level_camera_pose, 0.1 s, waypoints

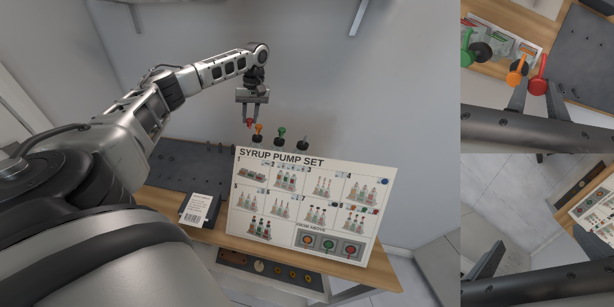R 434 111 -48, 0 100 0, -71 0 70, 110. L 74 273 534, 0 100 0, -100 0 8, 29. Base. Head 44 40. Camera 543, 0 64 77, 100 0 0
R609528238500600500429500570110 L519568383500600500400500508029 B500500500 E500500

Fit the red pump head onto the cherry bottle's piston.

R608528238500600500429500570110 L528565386500600500400500505023 E499500
